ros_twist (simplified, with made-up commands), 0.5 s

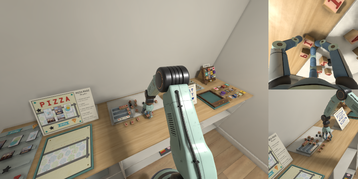R 489 -136 28, 0 0 -100, 100 0 0, 31, tips 0 -43 147, 12 7 147, -12 7 146. Base. Camera 49 177 736, 73 -30 -62, -38 -93 0

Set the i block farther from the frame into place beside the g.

twist: {linear: {x: 0.000, y: 0.000, z: -0.004}, angular: {x: 0.00, y: 0.00, z: 0.00}}
gripper: {position: 0.021}
thumb: {thumb_x: 0.000, thumb_y: 0.017, thumb_z: 0.000}
index: {index_x: -0.006, index_y: -0.004, index_z: 0.000}
middle: {middle_x: 0.006, middle_y: -0.005, middle_z: 0.000}
cmd_vel: {linear: {x: 0.000, y: 0.000}, angular: {z: 0.000}}
